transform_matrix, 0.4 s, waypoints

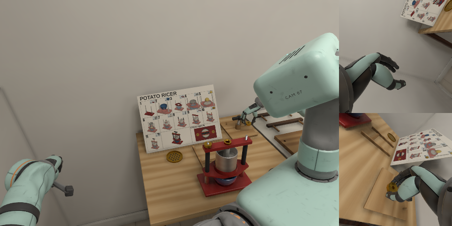R 546 -481 78, 0 0 -100, 58 82 0, 23, tips 13 20 104, 17 56 105, 3 54 105. L 521 441 272, 40 18 -90, -84 47 -28, 34, tips 12 -16 104, 18 -63 105, 4 -63 105. Base. Camera -83 376 745, 75 -44 -50, -54 -84 -7
right matrix: -0.817 0.577 0.004 0.546 0.577 0.817 -0.005 -0.481 -0.006 -0.002 -1.000 0.078; gripper: 0.023; thumb: 0.013 0.020 0.104; index: 0.017 0.056 0.105; middle: 0.003 0.054 0.105
left matrix: -0.373 -0.836 0.402 0.521 -0.865 0.470 0.175 0.441 -0.335 -0.282 -0.899 0.272; gripper: 0.034; thumb: 0.012 -0.016 0.104; index: 0.018 -0.063 0.105; middle: 0.004 -0.063 0.105
base: 0.000 0.000 0.000

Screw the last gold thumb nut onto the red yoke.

right matrix: -0.968 0.253 -0.002 0.517 0.253 0.968 0.003 -0.440 0.003 0.002 -1.000 0.152; gripper: 0.007; thumb: 0.013 0.031 0.102; index: 0.017 0.048 0.103; middle: 0.004 0.051 0.104
left matrix: -0.373 -0.836 0.402 0.521 -0.865 0.470 0.175 0.441 -0.335 -0.282 -0.899 0.271; middle: 0.004 -0.062 0.105
